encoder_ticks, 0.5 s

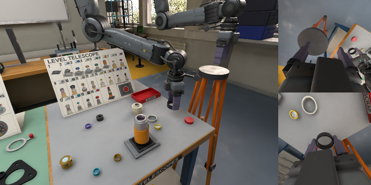R joints 2 -4 -27 72 12 -75 147, 389 -59 904, 0 0 -100, -75 66 0, 56. L joints 10 -2 -8 92 0 -102 8, 488 184 1078, 0 0 -100, 0 -100 0, 94. Torso joints 725. Base. Camera 654 -563 1272, -61 63 -48, 74 68 -4
2072,1998,1740,2867,2185,1192,3719,56,2166,2031,1962,3093,2043,884,2141,94,725,0,0,2048

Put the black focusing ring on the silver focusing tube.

2006,2064,1868,3063,2030,1079,3502,53,2166,2031,1961,3093,2043,884,2141,94,725,0,0,2048
